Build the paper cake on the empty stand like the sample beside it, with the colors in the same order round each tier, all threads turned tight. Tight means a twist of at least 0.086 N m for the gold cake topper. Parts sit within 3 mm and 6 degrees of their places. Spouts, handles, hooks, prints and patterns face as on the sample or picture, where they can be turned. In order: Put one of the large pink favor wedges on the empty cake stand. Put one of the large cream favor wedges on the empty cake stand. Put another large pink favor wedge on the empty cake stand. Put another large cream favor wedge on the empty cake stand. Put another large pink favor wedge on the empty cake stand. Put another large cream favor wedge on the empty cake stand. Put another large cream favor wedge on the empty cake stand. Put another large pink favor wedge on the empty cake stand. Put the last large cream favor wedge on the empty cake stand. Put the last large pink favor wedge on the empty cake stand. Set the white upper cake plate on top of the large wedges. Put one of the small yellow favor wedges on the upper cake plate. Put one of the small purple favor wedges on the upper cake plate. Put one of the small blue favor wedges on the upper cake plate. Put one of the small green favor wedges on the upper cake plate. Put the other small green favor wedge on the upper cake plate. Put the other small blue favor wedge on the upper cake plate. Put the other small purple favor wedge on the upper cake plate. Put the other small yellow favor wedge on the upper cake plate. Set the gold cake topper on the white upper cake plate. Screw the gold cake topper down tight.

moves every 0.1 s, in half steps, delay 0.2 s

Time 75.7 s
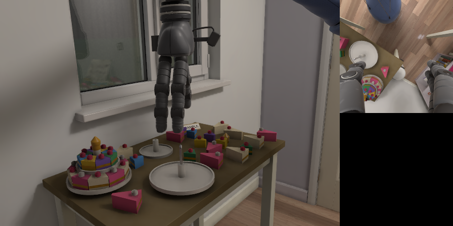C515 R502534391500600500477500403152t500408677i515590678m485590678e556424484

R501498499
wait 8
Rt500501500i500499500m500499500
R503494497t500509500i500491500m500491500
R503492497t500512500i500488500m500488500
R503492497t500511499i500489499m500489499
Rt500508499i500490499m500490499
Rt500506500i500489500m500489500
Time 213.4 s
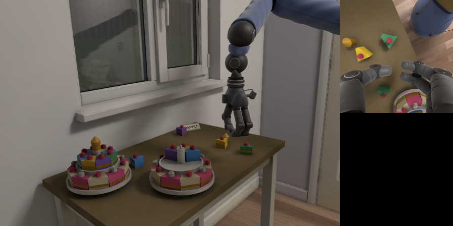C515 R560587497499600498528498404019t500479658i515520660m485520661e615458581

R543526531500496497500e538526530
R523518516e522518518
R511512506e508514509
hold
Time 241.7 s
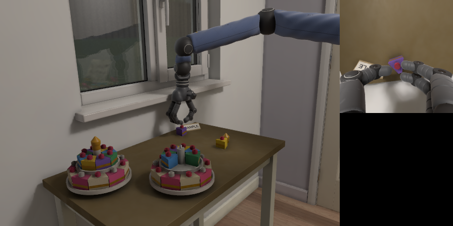C515 R511596569497600500419497441019t500479659i515520660m485520660e616480589

R501516499
R503508497i500495500m500495500
Rt500503500i500495500m500495500
Rt500503500i500495500m500495500
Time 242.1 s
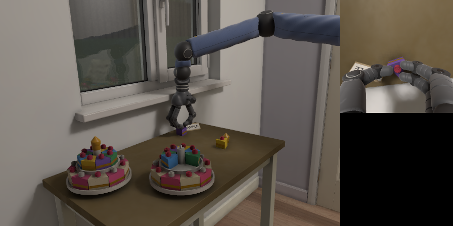C515 R511600569497600500419498441012t500483659i515517660m485517660e615482589

Rt500499499i500499499m500499499
Rt500500498i500499498m500499498
Rt500502498i500498498m500498498
Rt500504498
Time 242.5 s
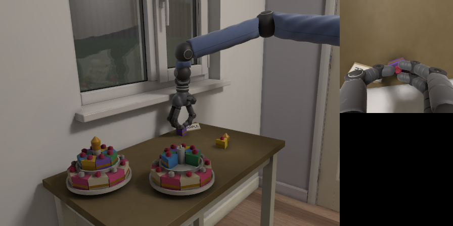C515 R511601569497600500419497441006t500484659i515513661m485513661e615483589

R502496496
R506494492t500504499i500497499m500497499
R510494490t500502499i500498499m500498499
R512494489t500500499i500499500m500499500
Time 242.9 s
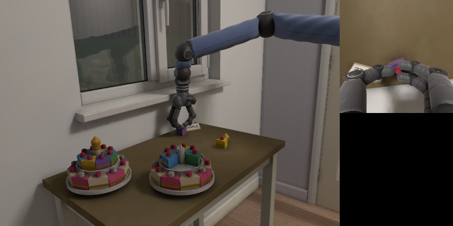C515 R511601569497600500419497441006t500485658i515513660m485513659e615483589

R510496490t500498500i500501500m500501500
Rt500497500i500503500m500503500
Rt500496500i500504500m500504500
R502496496
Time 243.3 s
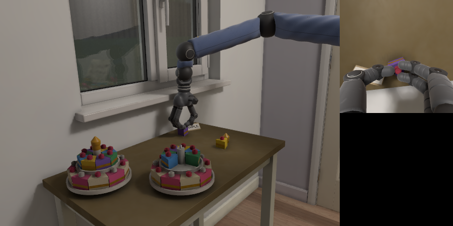C515 R513600567497600500419497441007t500484658i515513660m485513660e617483590

Rt500499500i500503500m500502500
Rm500502500
R501494499t500500501
R501490499t500498501i500502500m500503500
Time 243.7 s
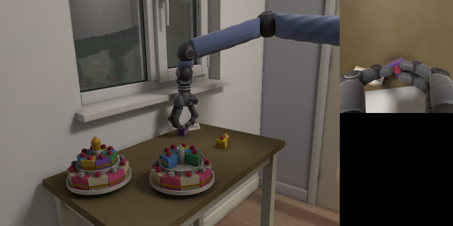C515 R513600567497600500419497441014t500481658i515518660m485517660e617483590

R501480499
R501472499500498500500
R501468499499494499500
R500472497497492497500e495488494
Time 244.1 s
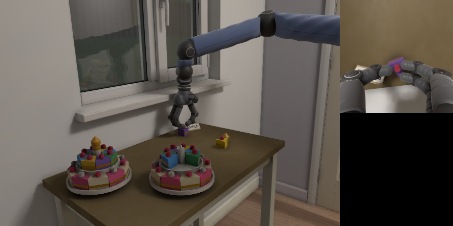C515 R513597567497600500420497441018t500479659i515520660m485520660e617481590

Re490492493
R500494497
hold
hold
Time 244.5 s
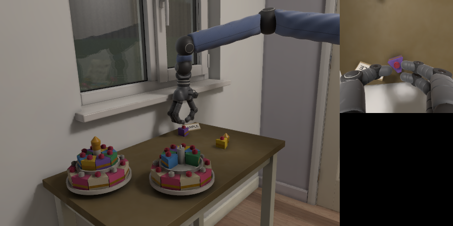C515 R513594567498600498422497438019t500479659i515520660m485520660e617479589

hold
R503498497
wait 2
R501504499
R501512499
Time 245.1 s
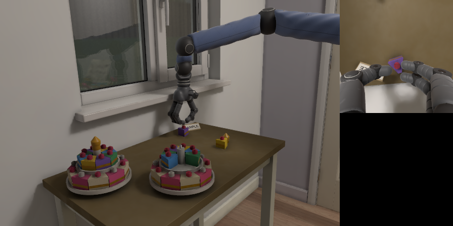C515 R513595567498600498422498438019t500479659i515520660m485520660e617479589

R501520499
R501524499t500505500i500496500m500496500
R501518499t500506500i500495500m500495500
R501510499
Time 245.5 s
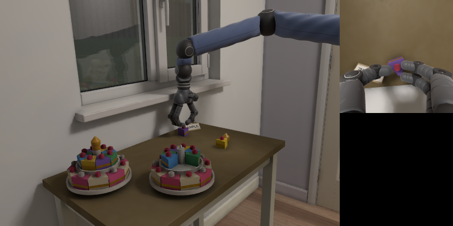C515 R513599567498600498422498438017t500480659i515519660m485520660e616482589

Rt500504500i500495500m500495500
Rt500503500i500495500m500495500
Rt500498500i500501500m500495500
Rt500500499i500499499m500500499
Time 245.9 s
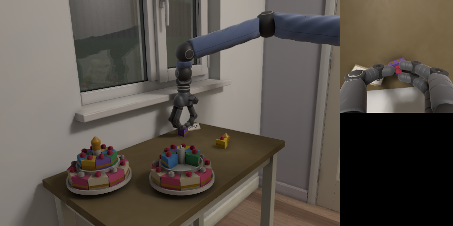C515 R513601567498600498422498438007t500485659i515514660m485515660e616483589

Rt500502497i500498498m500500498
Rt500503498m500500499
Rm500499499
R501488499m500498500
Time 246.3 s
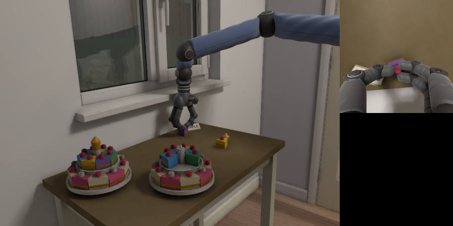C515 R513601567498600498422498438007t500485658i515514660m485514659e616483589

R502474496t500503499
R501456486
R501442472i500497499m500498499e496474493
R501434448500502500500e489462485
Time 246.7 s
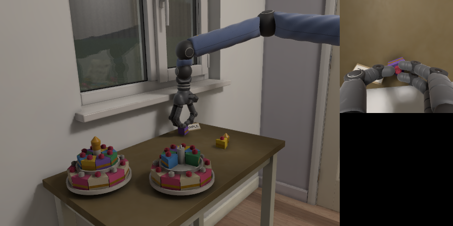C515 R513598567498600498422497438006t500485658i515514659m485513660e617482589

R502434425e480448475
R502444408501504499500e477450472
R501452401501506499500t500503499i500497499m500497499e471466472
R501462398500508500500e469476472
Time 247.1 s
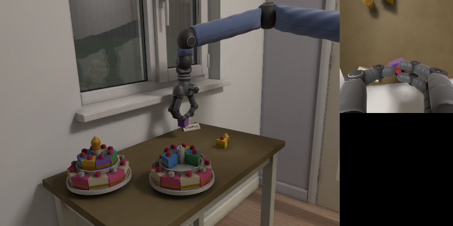C515 R512585555498600498421497439005t500485658i515513660m485513660e616473587

R501466395499510499500t500504499i500496499e466460463
R503470394499512499500e463460460
R501470392500512500500t500504498m500497498e463474463
R503474394500512500500i500496498e460490466
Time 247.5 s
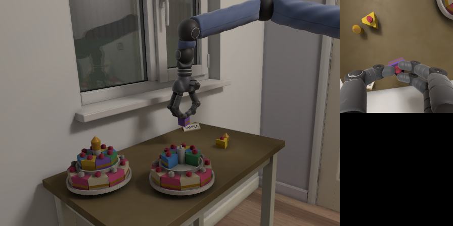C515 R512578533498600499417498444005t500486658i515513660m485513660e609464580

R500474394497514500500e460486463
R500474394497518500500e461462449
R501472392500518500500e460460445
R501472392500518500500e458476449
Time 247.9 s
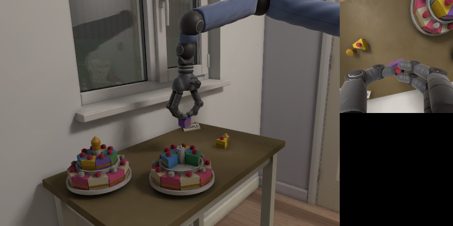C515 R512573511498600499412498453004t500486658i515513660m485513659e601459572

R501474392497520500500e458488452
R501476395497518500500
R501474395500516500500
R500476394500516500500e456492443
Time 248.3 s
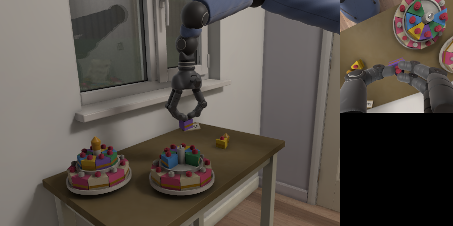C515 R511567486498600499405498468004t500486658i515513660m485513659e590451557

R501480392500514500500e460472431
R503484391500512500500e465462424
R503488391499510501500e462476426
R501502395497508500500e457502433
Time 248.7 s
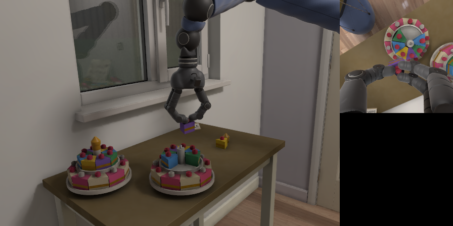C515 R511563466498600500403498477004t500486658i515513660m485513659e583447546

R501518404497508500500e454518439
R500536426500506500500
R501542450500504500500
R502536473499504501500
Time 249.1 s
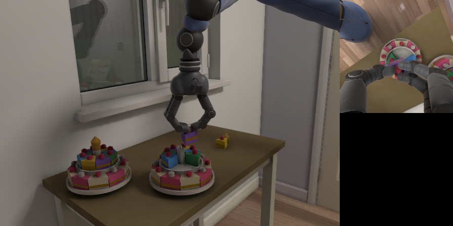C515 R511565445498600500401498484004t500486658i515513660m485513659e574444531

R503522489
R503508497
R503504497
hold
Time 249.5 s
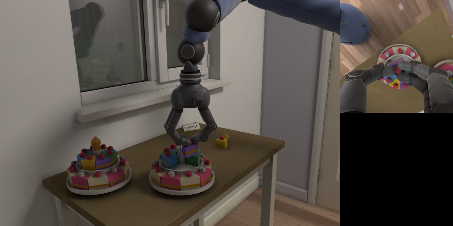C515 R511572441497600500401497486004t500486658i515513660m485513659e569450526

hold
hold
hold
R501504499500502500500
R503514500497506500500
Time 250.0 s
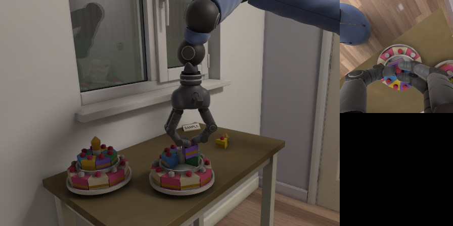C515 R511573440497600500401497486004t500486658i515513660m485513659e569450526

R503530503497506500500
R501538507499504501500e493526507
R500536506
R501524501500502500500t500503498m500498499
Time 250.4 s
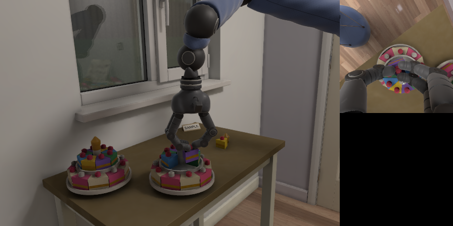C515 R511579441497600498401497489004t500486658i515513660m485513659e568454528

R501516499t500501500i500499500m500499500
R501508499t500499500i500501500m500501500
R501504499t500498500i500502500m500502500
Rt500497500i500504500m500504500
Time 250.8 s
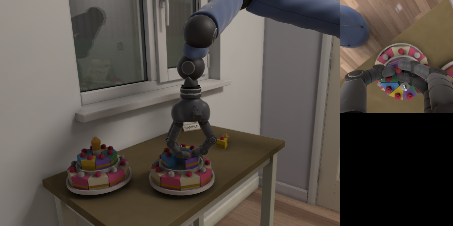C515 R511583442497600498401497490005t500485658i515513660m485513660e567457529

Rt500496500i500504500m500504500
hold
hold
hold
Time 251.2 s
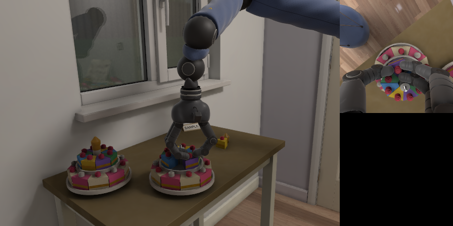C515 R511584442497600498401497490013t500482658i515517660m485517660e567457529

R501494499t500498500i500502500m500502500
R501484499
R501474499
R507466507
R513464523
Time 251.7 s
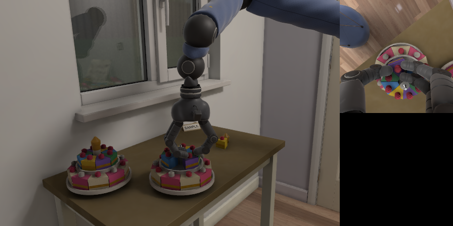C515 R511581442497600498401497490018t500479658i515519660m485519660e568456529

R525472548e532480544
R536484568
R543496585501498499500
R546506594e553506581
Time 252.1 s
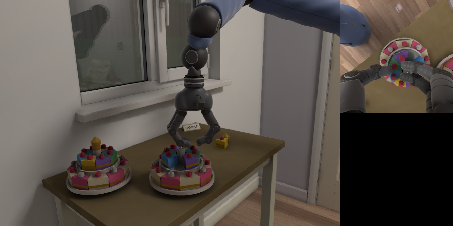C515 R514576450497600498401497490018t500479658i515520660m485519660e572452534

R549512597501498499500e558508583
R549514597501496499500e559512582
R549516594e562514579
R546518594503496500500e564514575
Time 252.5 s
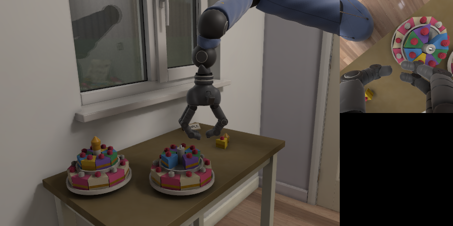C515 R524578470497600498401497488018t500479658i515520660m485519660e584452551

R546518594503496500500e565520573
R549518594501496499500e569522572
R549522594501496499500e571522568
R549522594501496499500e572526567
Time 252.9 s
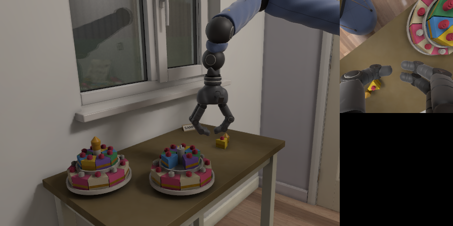C515 R534582490497600499401497485018t500479658i515520660m485519660e598455567

R546524594e575528564
R545528589503498500500e573530558
R538528576e563530548
R530524559503498500500e548528537
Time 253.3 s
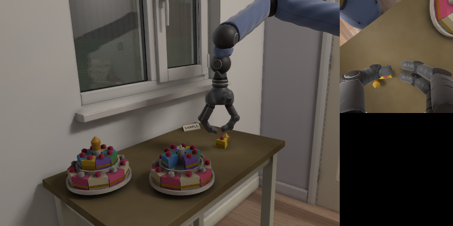C515 R546589513497600499402497483018t500479658i515520660m485519660e618462585

R520520536501498499500e529522522
R512516519e514514512
R505508506
R501500499
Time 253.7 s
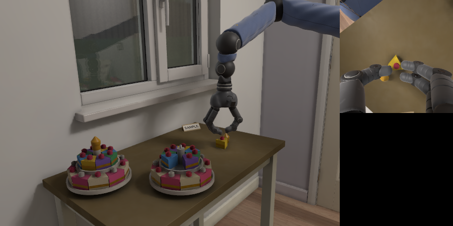C515 R551594522498600499402498481018t500479658i515520660m485519660e626466590

R500498497
hold
hold
hold
R501504499
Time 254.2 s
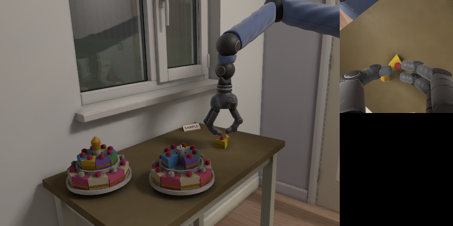C515 R551594523498600499402498482018t500479658i515520660m485519660e626466590

R501512499
R501522499
R500526497t500505500i500495500m500496500
R500520497t500506500m500495500
R500510497i500495500
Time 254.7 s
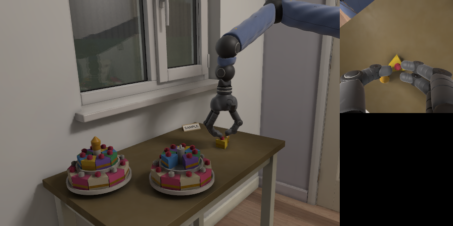C515 R551597523498600500402498482018t500479658i515520660m485519660e625467590

R503502497t500504500i500495500m500495500
Rt500498500i500495500m500495500
Rt500499500i500499499m500500499
Rt500501498i500499498m500500499
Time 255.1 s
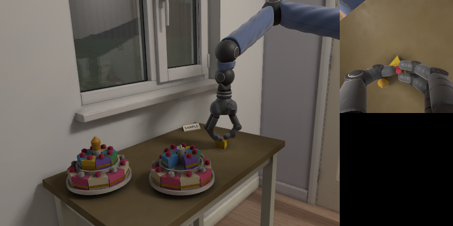C515 R551601523498600500402498482007t500485659i515514661m485514660e624469590

Rt500504498i500499498m500499499
Rt500504498i500498499m500498499
Rt500504499i500497499m500497499
hold
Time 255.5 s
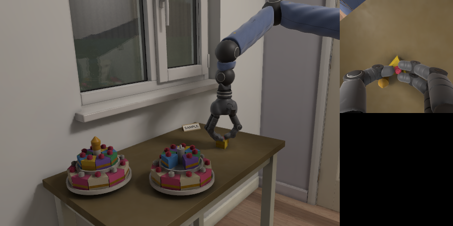C515 R551601523498600500402498482006t500485658i515513660m485514659e624470590

Ri500496499m500497499
R501488499
R500474497m500496499
R498454491t500504498e509478498
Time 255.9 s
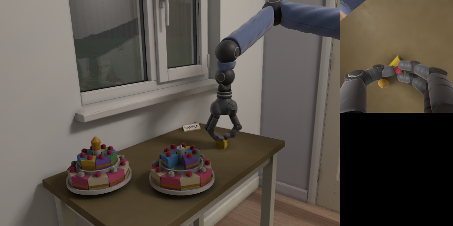C515 R551601523498600500402498482005t500485658i515513660m485513659e624469590

R492438483e503468492
R482428462500496500500e485460478
R470426444500494500500
R459438426501492499500
